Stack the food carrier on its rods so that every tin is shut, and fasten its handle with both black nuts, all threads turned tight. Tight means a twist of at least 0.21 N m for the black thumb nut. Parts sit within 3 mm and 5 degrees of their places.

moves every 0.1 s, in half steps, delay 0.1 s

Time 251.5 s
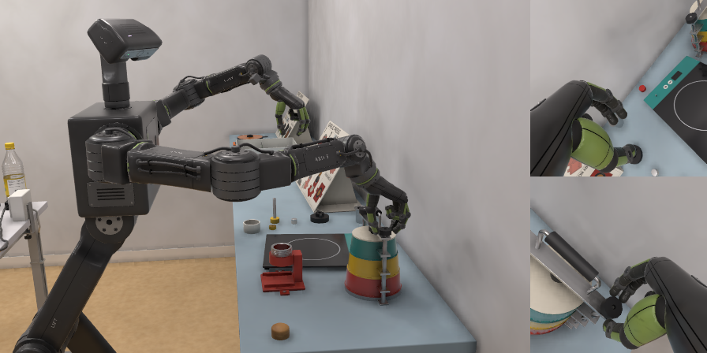C515 R565612563499600499593501536030t515524624i524570625m506569625r490540564l479539558e482562508 L517574684500600500404500528034t515478625i524429625m506429625r490459566l479461559e433550731

R499498497502422501500t500504500i500495500m500496500
R498498499500420500500i500495500
R496498500501450498500t500504500i499499499m500496500e516508530
R496500498501512498500t500499500i499498499m501500500
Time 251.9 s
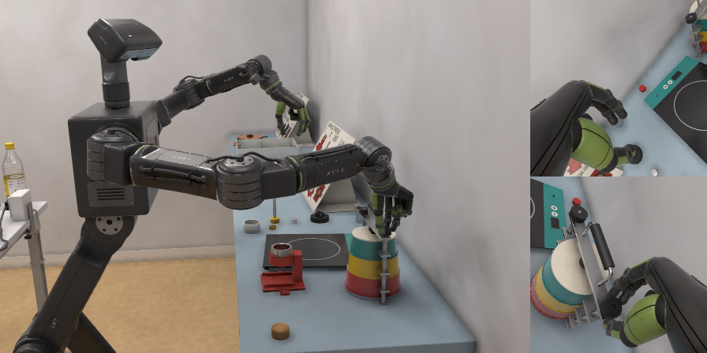C515 R566611563499600500560500580025t515526624i524567626m506566625r490540566l479539559e484567512 L517574684500600500404500528034t515478625i524429625m506429625r490459566l479461559e433550731

R497498496500560500500t501511497i499493498m500496498r500500499l500500499e487480471
R497498496500578500500t502523493i499487497m500491496r500500497l500500498
R496498498501578498500t504533487i498482495m499485493l501500497e495482488
R498498499501580498500t504530488r500500497e504512506 Le505506498
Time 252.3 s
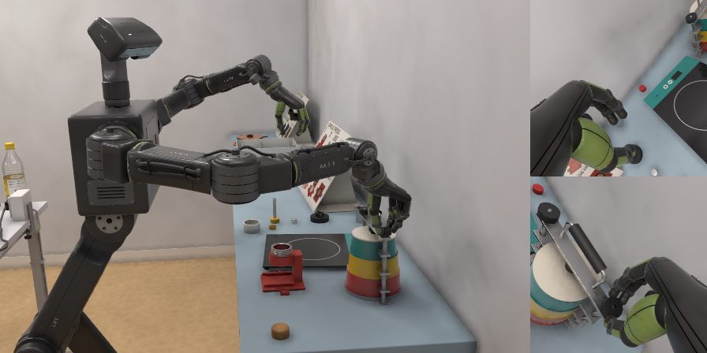C515 R565612563499600500587501549021t514529624i525566625m506565624r490540564l479539558e482564508 L517574684500600500404500528034t515478625i524429625m506429625r490459566l479461559e433549731

R498498499502590501500t505529489m499486494r500500497l501501497e512542526
R498498499502600501500t504526490i497485495m499488495r500500497e522542549
R498500499500608500500t504523492i497487496m500490496r500500497l500500498
R498500499499612502500t503517495i497491498m500493498l500500498
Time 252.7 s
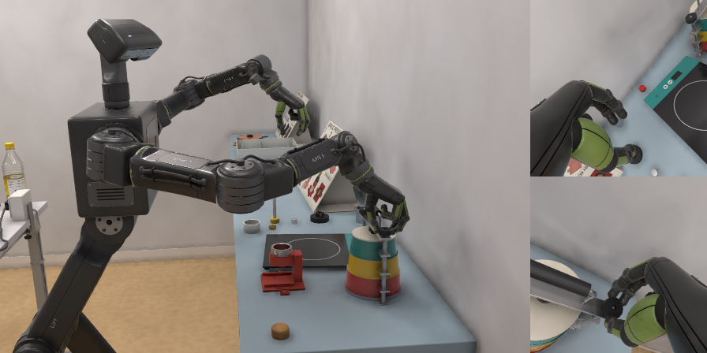C515 R565612563500600501598500481020t514529624i525565625m506564624r490540561l479540555e484569512 L517574684500600500404500528034t515478625i524429625m506429625r490459566l479461559e434550731

R498500499499608502500t501507498i499497499m500497499r500500501l501500500
R498500499499588502500t500499500i501501500m500501500l500500501
R496500498499524502500t501498500i501503500m500503500e508492529
R497500496500454500500t501497500i501505500m500504500l500500501
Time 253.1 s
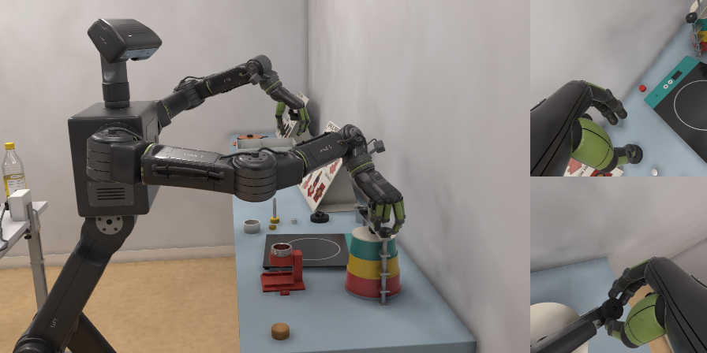C515 R565612563500600500565500424024t513526624i525566625m506565625r490540561l479540555e490569530 L517574685500600500404500528034t515478625i524429625m506429625r490459566l479461559e434550731

R496498494500410500500
R496498494500390500500i500502500m500501500
R497498496500390500500e470504429
R498496499500398500500t501500500i499500500m500501500r500500502l500500502e478494451
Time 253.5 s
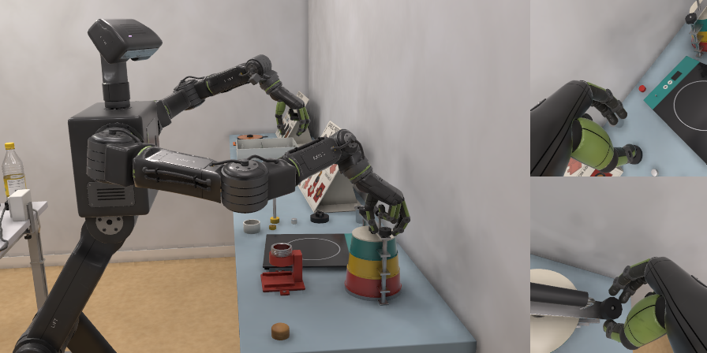C515 R565612562499600500599500490030t514524624i526570625m506568625r490540561l479540555e484570513 L517574684500600500404500528034t515478625i524429625m506429625r490459566l479461559e433550731

R499496502501402498500i499500500
R500496500503410499500i499500500r500500502l500499502
R499498497502414501500t501501501i499497500m500499501r500500503l500500503
R498498499503416499500t501504501i499495500m500496501
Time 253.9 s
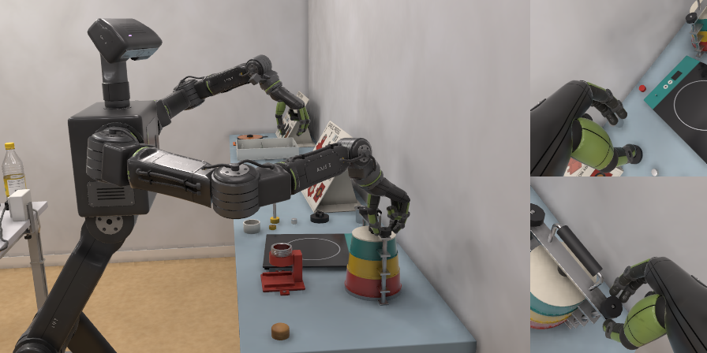C515 R565612562499600499587501549031t515524624i525570625m506569625r490540564l479539557e482570508 L517574684500600500404500528034t515478625i524429625m506429625r490459566l479461559e433550731

R497498501501418498500i499495500
R497498501501460498500t500503500i500498500m500498500
R496498498500528500500t500508498i499495499m500497499r500500499l501500499e493490483
R496498496500570500500t501516495i499493498m500494497r500500497l501500497
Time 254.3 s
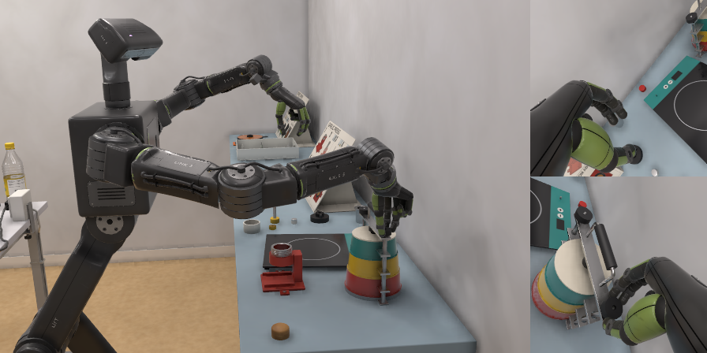C515 R566612563500600500562500578025t515526625i524567626m506566626r490540566l478539560e484572514 L518574684500600500404500528034t515478625i524429625m506429625r490459566l479461559e433550731

R495498497501582498500t502519494i499491497m500493496e490506479
R498498499500584500500t503516495r500500497l500500497e495528502
R498498499502592501500t503518495i498488497m500490497r500500497e508544529
R498498499502604501500t503520493i498487496m500489496l500500498
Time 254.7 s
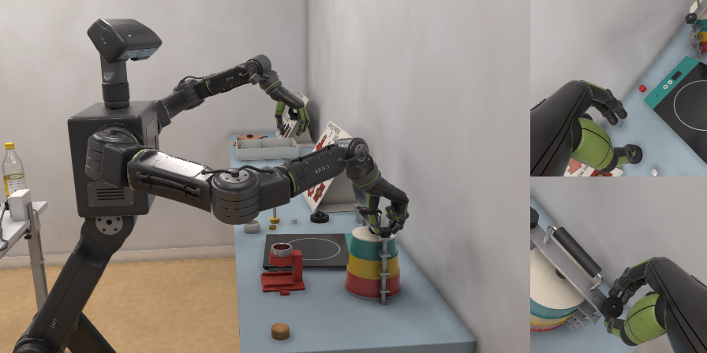C515 R565612562499600500596501528021t514529624i525567625m506565624r491540562l479540556e482573509 L517574684500600500404500528034t515478625i524429625m506429625r490459566l479461559e433550731

R498498499500612500500t504522493i497486496m500489496r500500497l501501498
R498498499497618501500t503520494i498488497m500491497l500500498
R498498499499610502500t502510498i499495499m500496499r500500499l500500499
R498500499500598500500t500501500i500501500m500501500r500500502l500499501
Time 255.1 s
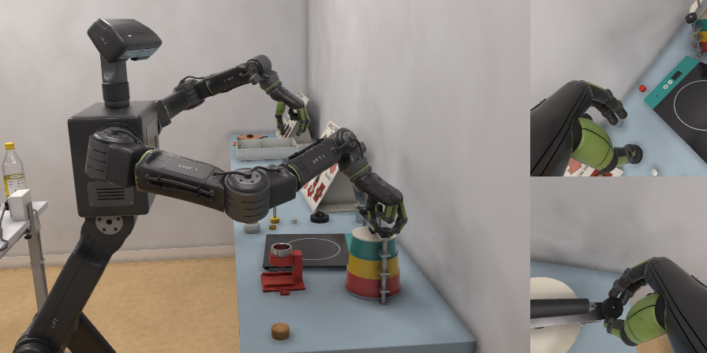C515 R565612563500600501585501448021t514528624i524565625m507564625r491540559l479540554e487576521 L517574684500600500404500528034t515478625i524429625m506429625r490459566l479461559e433550731

R498500499498546499500t500498500i500503500m500503500r500500502
R497498496497472501500t501497500i500505500m500504500
R498498495499418502500e482504428
R498498495500394500500i500502500
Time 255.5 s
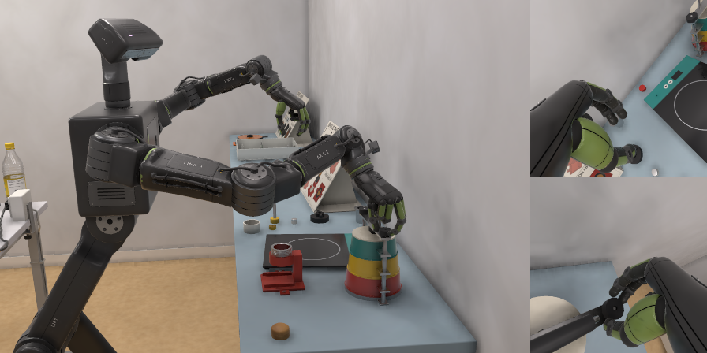C515 R566612563500600500578500438029t514525625i525569625m507568625r491540561l479539555e489576529 L518574685500600499404500528034t515478625i524429625m506429625r490459566l479461559e434550731

R497498496500388500500t500500499
R497496496500390500500e474500440
R498496499502398501500m500501500r500500501l500500501e479490456
R500496500503406499500r500500502l500500502
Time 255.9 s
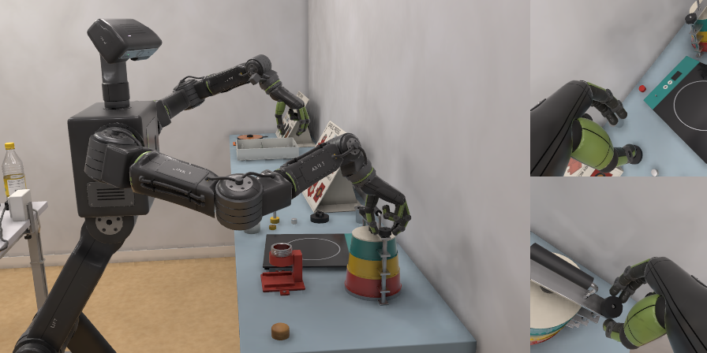C515 R565612562499600499599501514030t514524624i525570625m507568625r491540561l479539555e483577513 L517574684500600500404500528034t515478625i524429625m506429625r490459566l479461559e433550731

R498498499503410499500t501500501i499498500m500499500r499500504l500500505
R498498499501412498500t501503501i499495500m500495500r499501504
R498496499501412498500t500504500i499495500
R498496499503458499500t500505500i500499500m500496500
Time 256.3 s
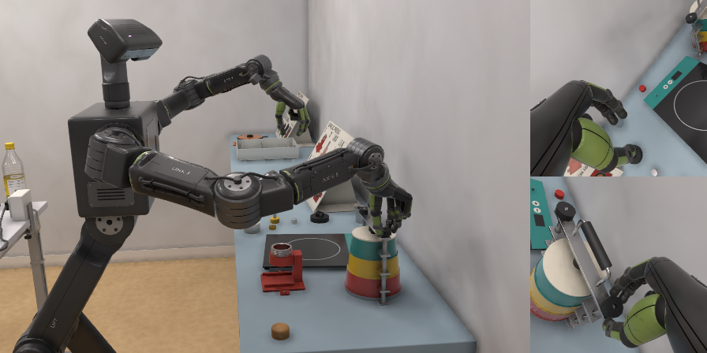C515 R565612562500600499568501573027t515526625i524569626m507566625r490540565l479539560e483576512 L517574684500600500404500528034t515478625i524429625m506429625r490459566l479461559e433550731

R496498498503528499500t500504499i500497499m500499499l500500499
R495498497500574500500t501515496i499493498m500495498r500500498l501500498e483516471
R495498497500588500500t503524492i498488497m499490496r500500497l501500497e488532492
R496498498500592500500t504524492i498486496m499488495r500500497e498532513
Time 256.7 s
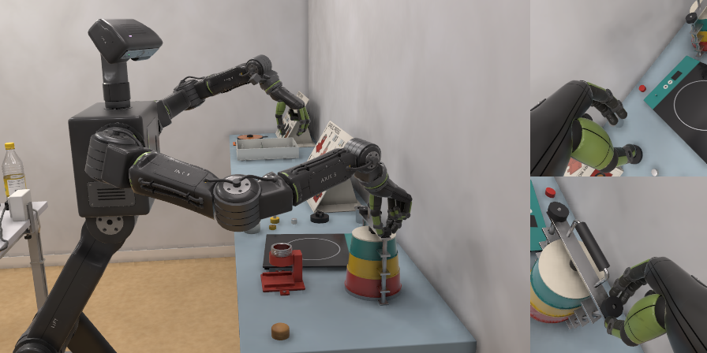C515 R565612562500600500583500555022t514529624i524568625m507566625r490540565l479539559e482577511 L517574684500600500404500528034t515478625i524429625m506429625r490459566l479461559e433550731

R498498499500598500500i498485496m499487495r500500497l501500497
R500498500500604500500r500500497
R498498499500610500500t504521493i498487496m500490496l500500498
R498500499500612500500t503518494i498490497m500492497r500500498l500500498
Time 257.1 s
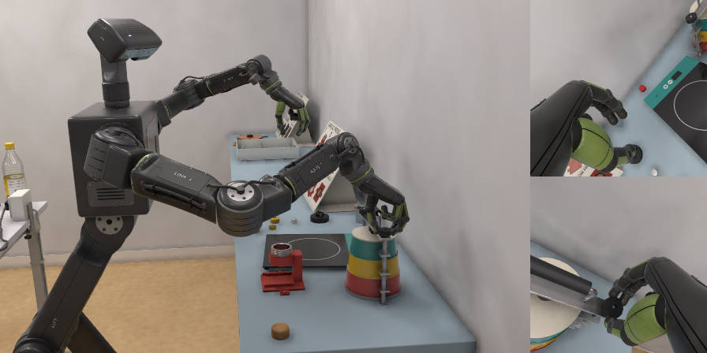C515 R565612563500600500599500483021t514529624i524566625m506563625r490540561l479539555e483582516 L517574684500600500404500528034t515478625i524429625m506429625r490459566l479461559e433550731

R498500499499606502500t501508498i499496499m500497499r500501500l501500500
R498500499499594502500t500501500i500501500m500501500r500500501l500500501
R496500500499562502500t501498500i500503500m500503500
Rt501497500i500505500m500504500l500500501
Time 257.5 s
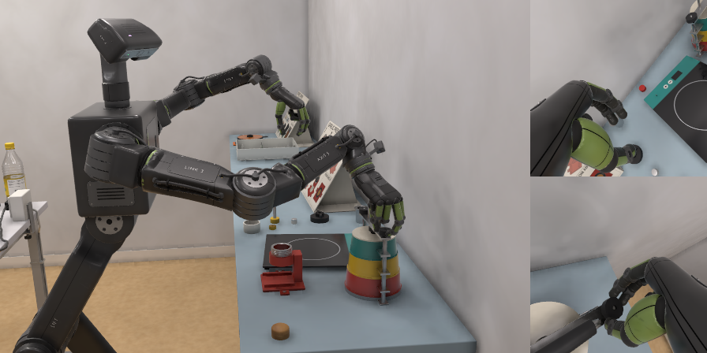C515 R565612563500600501562500421024t513527624i524567625m506565625r490540561l479539555e489580534 L517574685500600500404500528034t515478625i524429625m506429625r490459566l479461559e434550731

R497500496500504500500t501498500
R497498496i500501500
R496498498500498500500t501499500m500501500r500500502l500500502
R498496499500470500500m500501500e496500471
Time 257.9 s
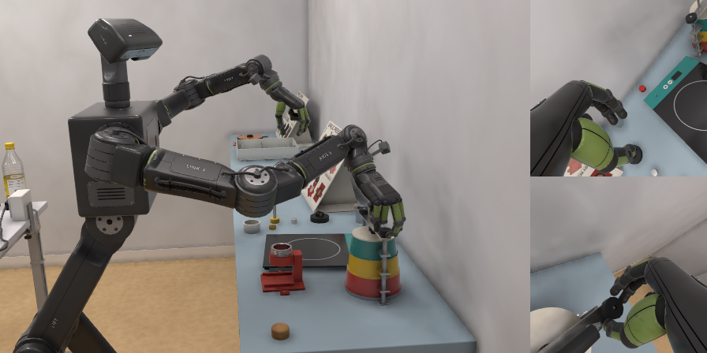C515 R565612563500600500558500419030t514525624i524570625m506568625r490540562l479539556e490579537 L517574684500600500404500528034t515478625i524429625m506429625r490459566l479461559e433550731

R501496498500434500500m500501500r500500502
R500496496500406500500r500500502l500500502
R500496496500392500500m500501500r500500502
R498498495500386500500r500500502e471502423
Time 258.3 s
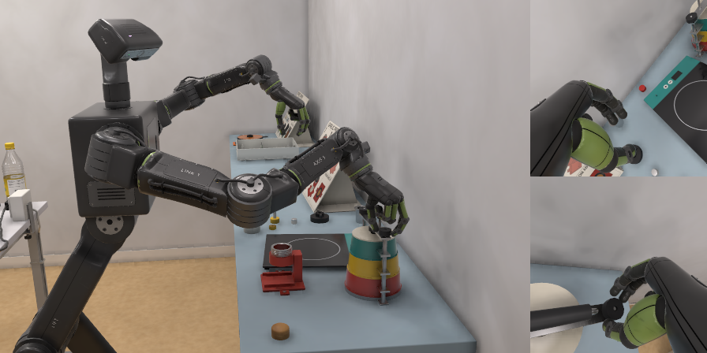C515 R566612563500600500591500459030t515524624i524570625m506569625r490540564l478539558e487581526 L517574684500600499404500528034t515478625i524429625m506429625r490459566l479461559e433550731

R499498497503386499500
R499496497503394499500l501500501e485486459
R499496497501402498500
R498494499501408498500t500505500i500495500m500496500
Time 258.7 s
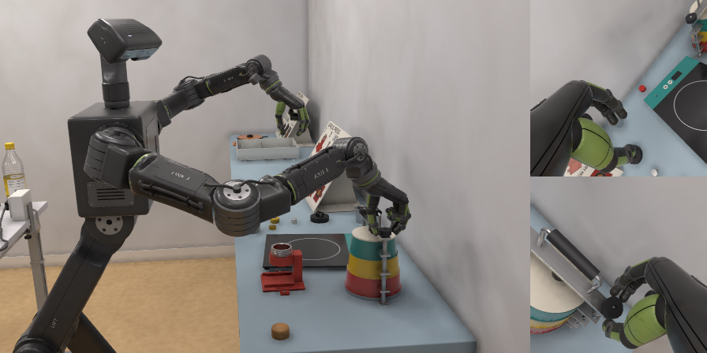C515 R565612562499600499592501538031t515524624i524570625m506570625r490540566l479539559e482580513 L517574684500600500404500528034t515478625i524429625m506429625r490459566l479461559e433550731

R497496501503412499500
R497496501503428499500i500495500m500496500
R498498499501492498500t500501500i499499500m500501500
R499498497500556500500t501515496i499493498m500495498r500501498l500500498
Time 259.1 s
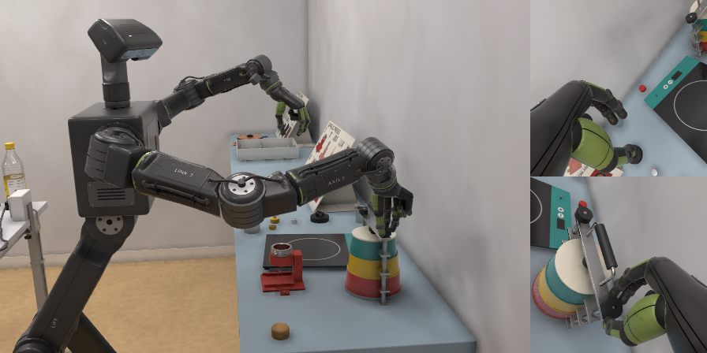C515 R566612563500600500559500581025t515526625i524567626m506566625r490540566l479539560e485578517 L518574684500600500404500528034t515478625i524429625m506429625r490459566l479461559e433550731

R497498496500584500500t502527491i498488496m500490496r500500497
R497498496501590498500t503529489i498486495m500488495r500500497l501500497e492514489
R498498499501594498500i498484495m500488495r500500497
R500498500502600501500t504526491i498485496m499489496r500500497l501500497
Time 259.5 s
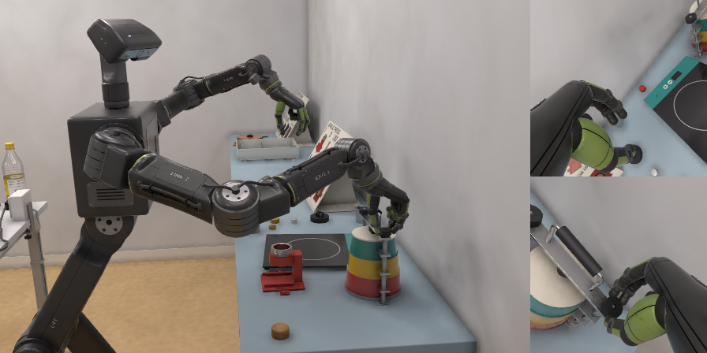C515 R565612562500600500595500532021t514529624i524566625m506564624r490540563l479539557e482580512 L517574684500600500404500528034t515478625i524429625m506429625r490459566l479461559e433550731

R500498500502608501500t504524492i497486496m499490497r500500497
R500500500500612500500t504522492i497489496m500492497r500500497l500500498
R498500499499612502500t503514496i498493498m500495498r500500499
R497500501499602502500t501503500i501499500m500499500r500500501l500500501e531478598
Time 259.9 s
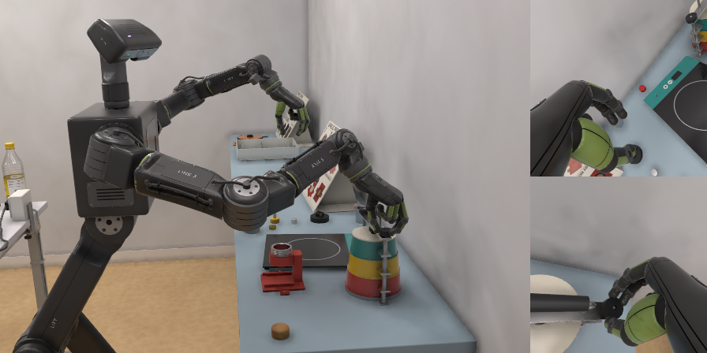C515 R566612563500600501583500444021t513528624i524565625m506564624r491540559l479539554e487580527 L517574684500600500404500528034t515478625i524429625m506429625r490459566l479461559e434550731

R497500501497564501500t500499500i501502500m500502500
R496500498497492501500t501497500i501504500m500504500
R497500496499432502500i500504500
R498498495502400501500m500502500
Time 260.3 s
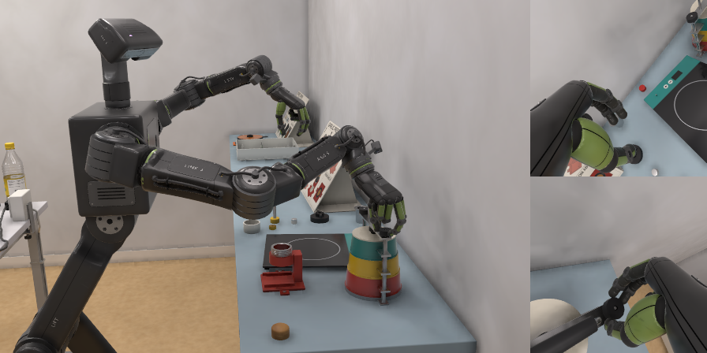C515 R566612563500600500581500442028t514525624i525569625m506568624r491540561l479539555e488580528 L518574685500600499404500528034t515478625i524429625m506429625r490459566l479461559e434550731

R496496494502388501500t500499500m500499500e470506416
R497496496500386500500m500499500
R498496499501390498500t500499500m501500500r500500502l500500502e481492453
R498498499503398499500t501499500i499500500m500502501r500500503
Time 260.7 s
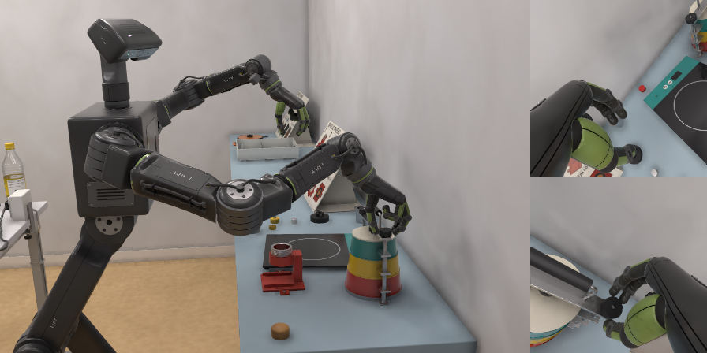C515 R565612563499600499599501511029t514524624i525570625m506567624r491540561l479539555e483581515 L517574684500600500404500528034t515478625i524429625m506429625r490459566l479461559e433550731

R499496497503406499500t501502500i499498500m500501501r499500504l500500504
R498498499503410499500t501505500i499495500m500496501r499500503
R498498499500412500500i499495500
R497498501501458498500t500502500i500499500m500498500
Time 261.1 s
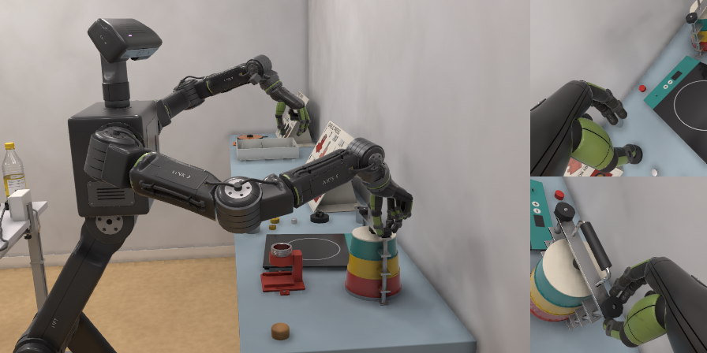C515 R566612562500600499562501578025t515527624i524568626m506566626r490540565l479539560e484578516 L517574684500600500404500528034t515478625i524429625m506429625r490459566l479461559e433550731

R497496501501528498500t501508498i499495499m500497498l500500499
R495498497500576500500t502518495i499492498m500494497r500500497l500500497e482522473
R496498496502592501500t502518495m500493497l501500497e487528489
R498498499502598501500t503519494i498490497m500492497r500500497
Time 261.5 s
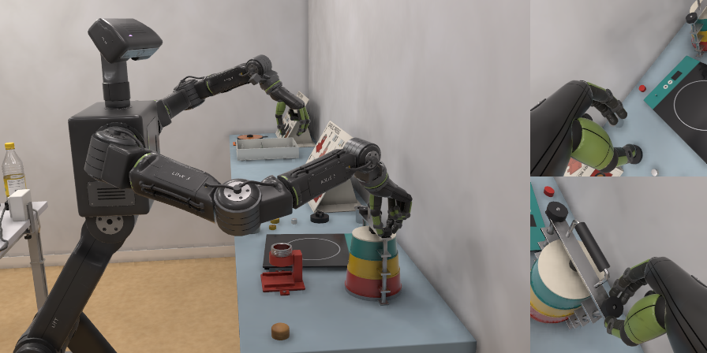C515 R565612562499600500589500546022t514529624i524567626m506565625r490540563l479539557e482582513 L517574684500600500404500528034t515478625i524429625m506429625r490459566l479461559e433550731

R498498499500604500500t503520493i498488496m499490496r500500497l501501498
R498498499500606500500t503519493i498489496m499491496l501501498
R500498500500610500500t503519494i498490497r500500497l500500498
R498498499499614502500t502515496i499493498m500494498l500500499
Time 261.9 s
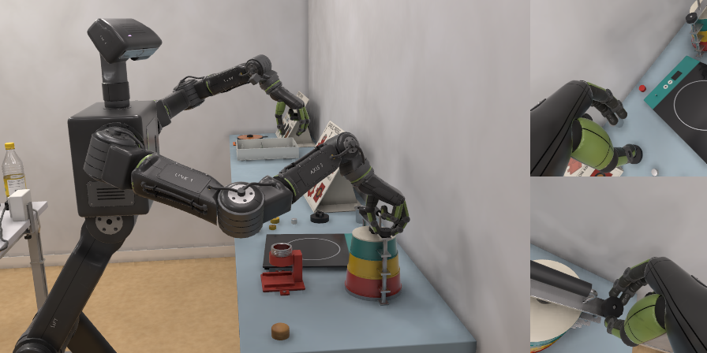C515 R565612563500600501598501479021t514529624i524566625m506564624r490540561l479540555e483583517 L517574684500600500404500528034t515478625i524429625m506429625r490459566l479461559e433550731

R498498499497606501500t501506499i500498500m500498500r500500501
R498498499497584501500t500499500i500502500m500502500l500500501
R496498498500516500500t501498500i500504500m500504500e507490517
R497498496500446500500
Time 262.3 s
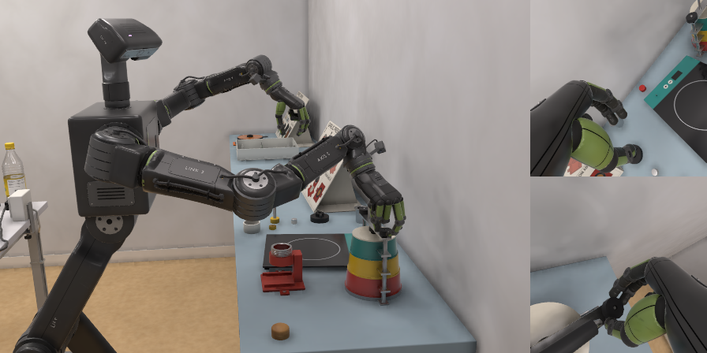C515 R566612563500600500564500424025t513527624i524568625m505566625r490540561l478540555e489580535 L517574685500600500404500528034t515478625i524429625m506429625r490459566l479461559e434550731

R497498492500406500500i500501500
R498498495500390500500
R497498496500386500500
R498496499500386500500e479488443
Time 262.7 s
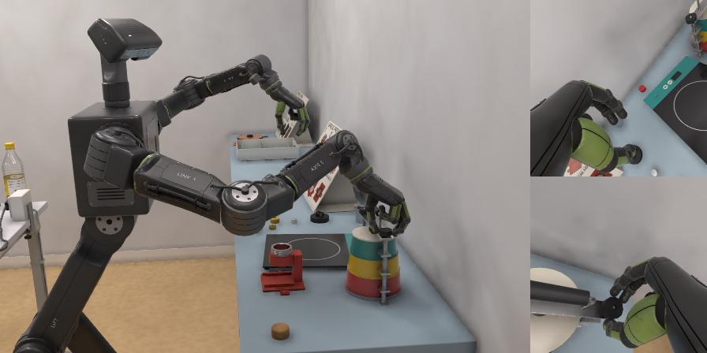C515 R565612562499600500600501494028t515525624i524569625m506568625r490540561l478540555e483583517 L517574684500600500404500528034t515478625i524429625m506429625r490459566l479461559e433550731

R500496500501394498500t500499500r500500501l501500501
R501494498503404499500r500500502
R499496497503408499500t500504500i500496500m501496500r500501505l500499504
R498496499503410499500
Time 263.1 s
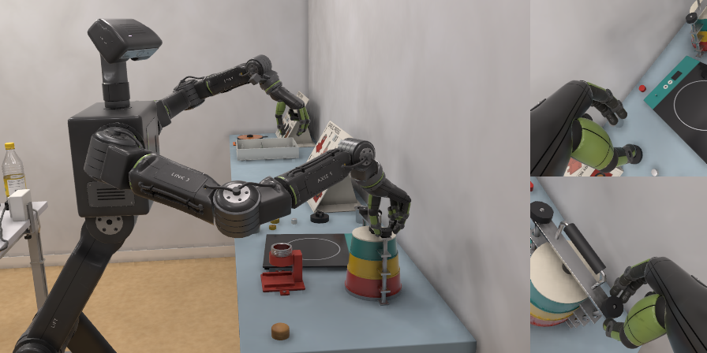C515 R566612562500600499577501564027t515526624i524569625m506568625r490540564l479540557e483580514 L517574684500600500404500528034t515478625i524429625m506429625r490459566l479461559e433550731

R497498501503440499500i500501500
R498498499501508498500t501509498i499495499m500497499r500500499
R496498498500564500500t503523492i498489497m499491496r500500497l501501498
R495498497500586500500t504533486i498483495m499486494
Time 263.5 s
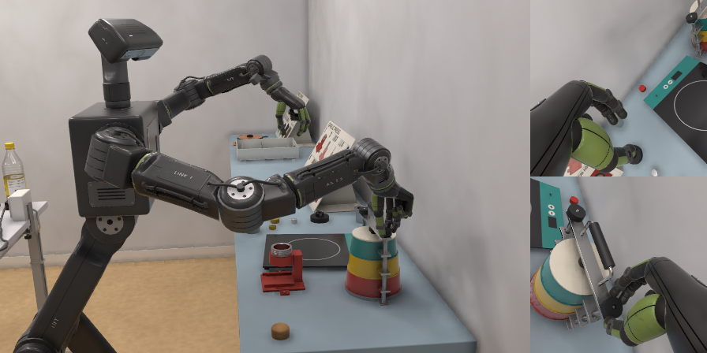C515 R566612562500600500576500566022t514529624i524567625m506565625r490540565l478539559e483580514 L517574684500600500404500528034t515478625i524429625m506429625r490459566l479461559e433550731

R496498498500594500500t504530488i498484495m499487494r500500497l501501497
R500498500500600500500t504528489i498483495m500486494r500500497
R500498500500604500500t504526490i497484495m500487495r500500497l500500498
R500498500500608500500t504525491i497486496m500489496r500500497l500500498
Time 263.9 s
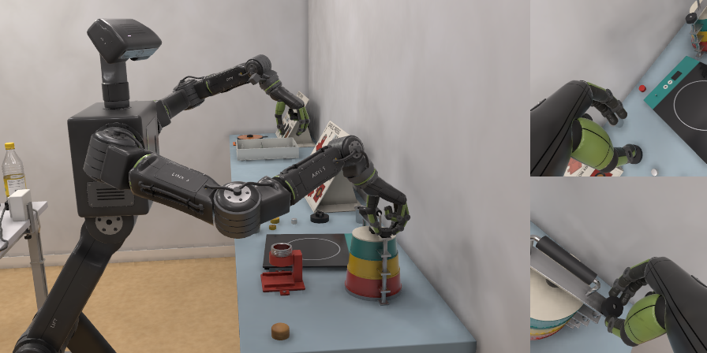C515 R565612562500600500600500507020t514530624i525566625m506564624r490541562l479540556e482581513 L517574684500600500404500528034t515478625i524429625m506429625r490459566l479461559e433550731

R500498500500614500500t504522493i498489497m500491497
R498500499500610500500t502511497i499495499m500496499r500500499
R497500501499598502500t500501500i501500500m500500499r500500502l500500501
R496500498499546502500t500498500i500502500m500502500
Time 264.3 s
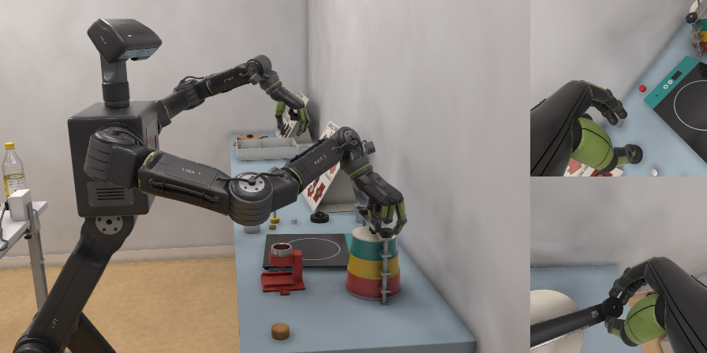C515 R566612563501600500574500433022t513528624i524567625m506565625r490540560l479540554e488581529 L517574684500600500404500528034t515478625i524429625m506429625r490459566l479461559e434550731

R496500498500472500500t501497500i500504500m500503500r500500501
R498498495500418500500m500502500e480510423
R498498495500394500500i500501500
R497496496500386500500i500499500
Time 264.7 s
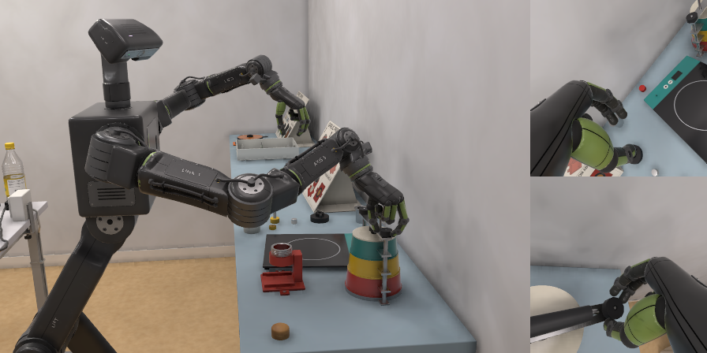C515 R566612563500600500590500455029t514525624i524570625m506568625r490540561l478540555e487581526 L517574684500600500404500528034t515478625i524429625m506429625r490459566l479461559e434550731

R498496499500386500500t500499500r500500501l501500501
R499496497502392501500t501499500m500501500r500500502l500500502e485488459
R499498497502400501500
R499496497503408499500t501504500i499500500m500497501r500500504l500499503
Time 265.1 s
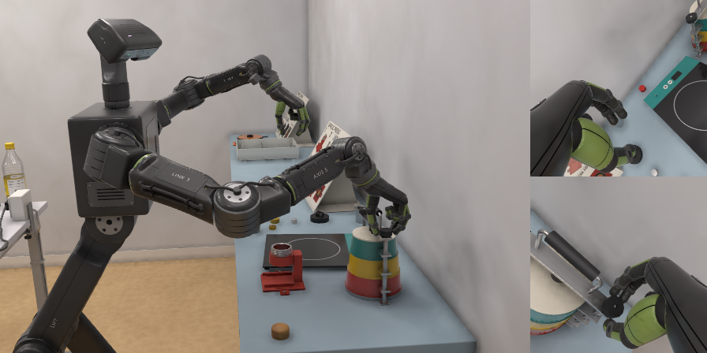C515 R565612562499600499594501535030t514524624i524569625m506569625r490540563l478540557e482581513 L517574684500600500404500528034t515478625i524429625m506429625r490459566l479461559e433550731

R498496499503410499500
R497496501503420499500t500504500m500496500
R497498501503480499500t500501500i500498500m500499499
R498498499501548498500t501514496i499492498m500493497r500500498l500500499
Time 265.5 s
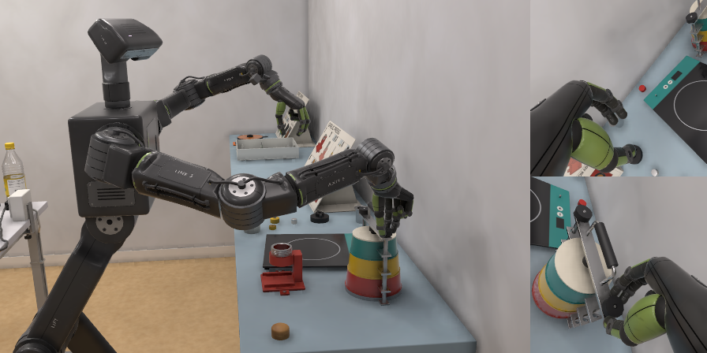C515 R566612563500600500558500581026t515527624i523570625m506566626r490540566l479539559e485578517 L518574684500600500404500528034t515478625i524429625m506429625r490459566l479461559e433550731

R495498497500582500500t503525492i499488497m500489496r500500497l501500497
R496496498500592500500t504526490i499488496m500488495
R498496499500596500500t504526490i498486496m499487495r500500497l501501497
R497498501500600500500t504527489i498485496m499486494r500500497
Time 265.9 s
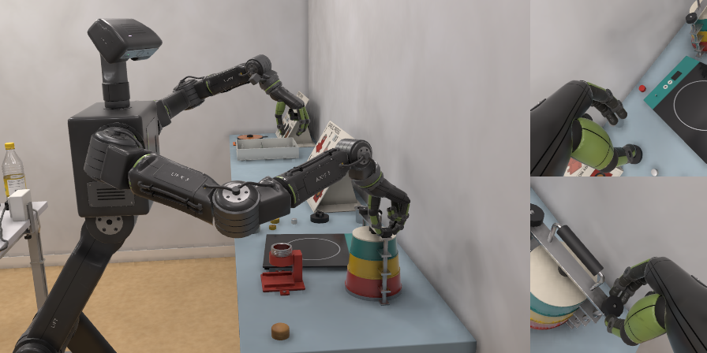C515 R565612562499600500597501525021t515530624i524568625m506565625r491540563l479539556e482581513 L517574684500600500404500528034t515478625i524429625m506429625r490459566l479461559e433550731

R499498502500606500500t504526490i498486496m499487495l500500498
R500498500500614500500t504524491i498487496m500488495r500500497l500500498
R498498499500612500500t502516495i498492498m500492497r500500499
R498498499499602502500t501504499i500499500m500498500r500500501l500500501
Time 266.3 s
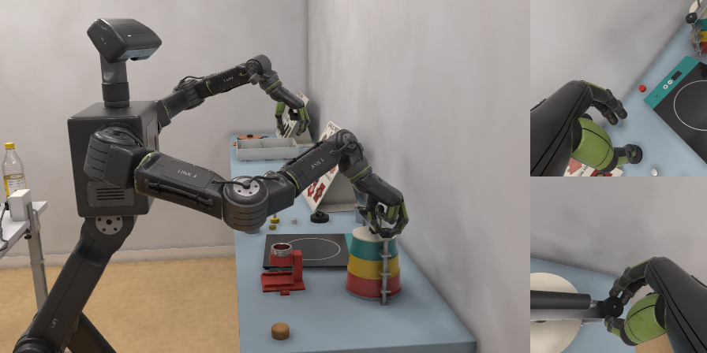C515 R565612563500600501589500455021t515530624i524567625m505565625r491540560l479540554e486581521 L517574684500600500404500528034t515478625i524429625m506429625r490459566l479461559e433550731

R498500499499582502500t500499500i500502500m500502500
R496500498499546502500t500498500i500504500m500504500
hold
Ri500502500
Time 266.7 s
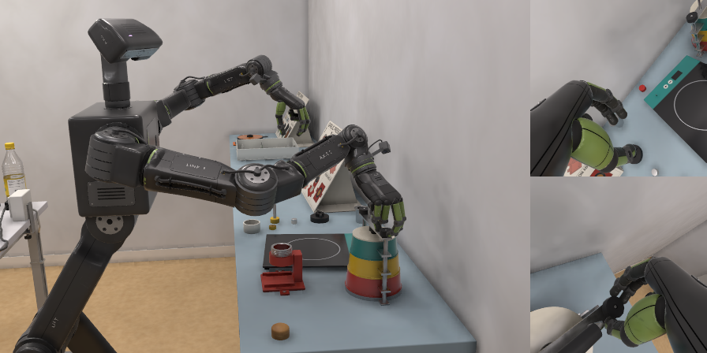C515 R566612563500600500558500418027t514527624i524570625m505568625r491540561l479540555e490578537 L518574685500600500404500528034t515478625i524429625m506429625r490459566l479461559e434550731

Ri500498500
R496498498t501500500
hold
R496498498
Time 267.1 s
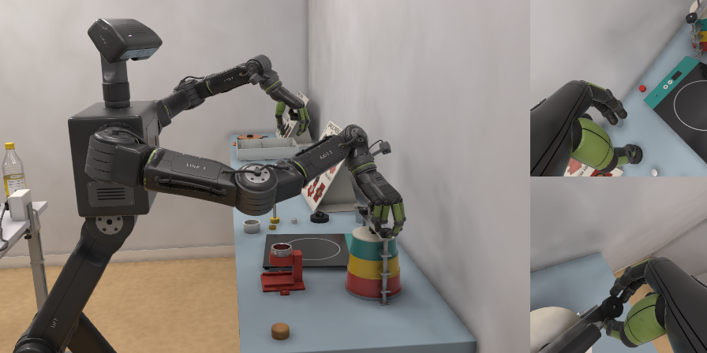C515 R565612563500600500558500418027t515526624i524569625m505569625r491540561l479540555e490578538 L517574684500600500404500528034t515478625i524429625m506429625r490459566l479461559e433550731

hold
hold
R499496497501464498500
R501496498501424498500e484510425
R500496496500400500500
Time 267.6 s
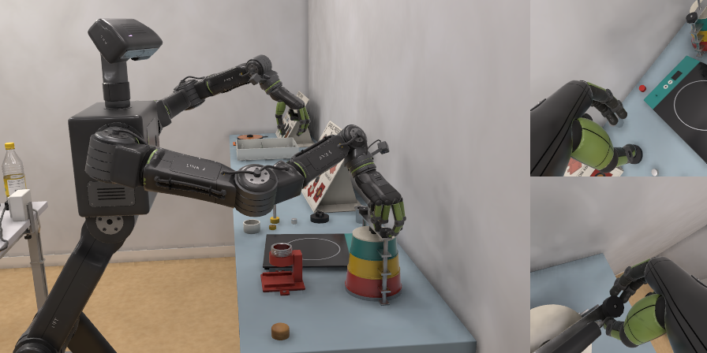C515 R566612563500600500566500425027t515526624i524569625m505569625r491540561l479540555e489579534 L517574685500600499404500528034t515478625i524429625m506429625r490459566l479461559e433550731

R498498495500390500500t500499500
R498498495501386498500
R499496497501388498500e477494444
R499494497501394498500t500499500r500500501l500500501
